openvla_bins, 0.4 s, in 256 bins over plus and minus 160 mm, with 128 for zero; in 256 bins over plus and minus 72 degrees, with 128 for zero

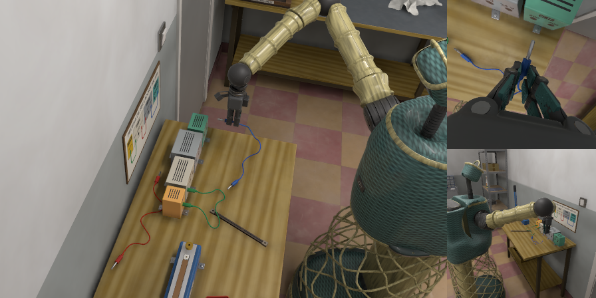R 40 -118 1998, -8 69 72, 19 -70 69, 13. Camera 1518, 8 -69 -72

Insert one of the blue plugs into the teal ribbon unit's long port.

119 149 202 128 128 128 0
